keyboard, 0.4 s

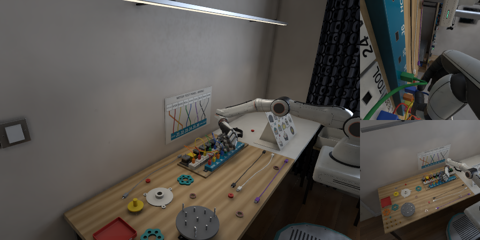R 261 638 1192, -55 50 -67, 76 -4 -65, 0, tips 25 53 155, 26 78 157, 9 62 105, -14 57 94, -30 55 85. Base. Camera 717, 0 35 94, 100 -1 0

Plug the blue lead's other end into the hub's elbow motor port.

> a1 f7 w1 thumb 0 4 -2 index 0 -4 -3 middle 0 0 -3 ring 0 1 -3 little 0 0 -1
